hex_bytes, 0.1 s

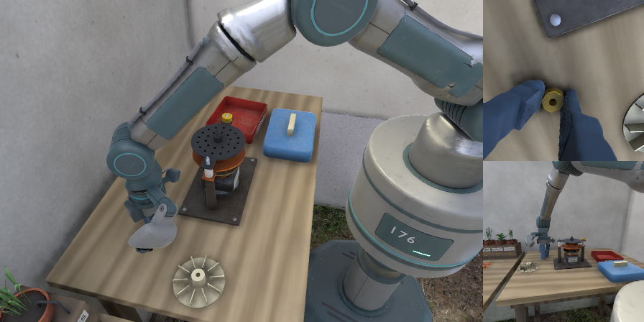R -176 608 392, 3 100 -3, 65 -5 -76, 24. Base. Camera 620, 0 69 72, 100 0 0

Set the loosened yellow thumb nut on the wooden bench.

80080080080080080093A800800800
